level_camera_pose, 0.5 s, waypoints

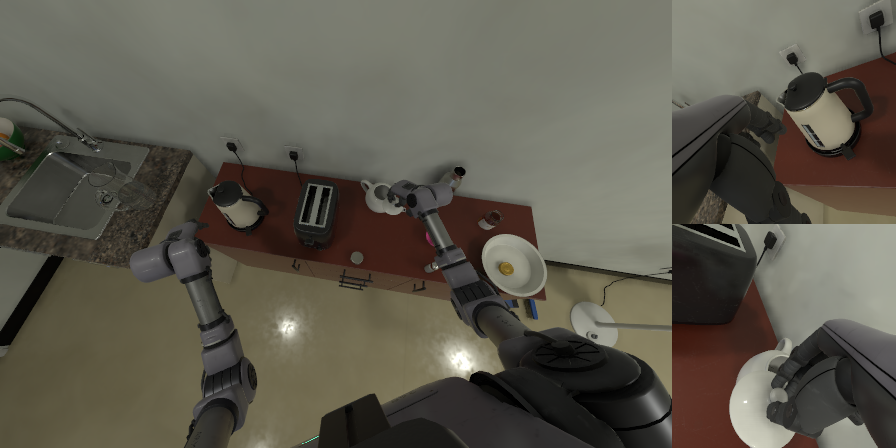R 236 811 409, -1 100 0, -59 0 81, 12, tips 15 33 125, 22 61 126, 5 59 125, -12 42 56, -28 39 51. L -414 682 203, 0 100 0, 35 0 -94, 96, tips 15 12 123, 26 -105 124, 5 -106 125, -16 -106 122, -40 -102 103. Base. Camera 1003, 0 93 36, 100 0 0
R559703352499600500441500581012t500500500i500500500m500500500r500500500l500500500 L397670301500600500535500406096t500500500i500500500m500500500r500500500l500500500 B500500500

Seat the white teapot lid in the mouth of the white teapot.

R553700374500600500449500586000t503519494i499488496m500493497r500499500l500500501
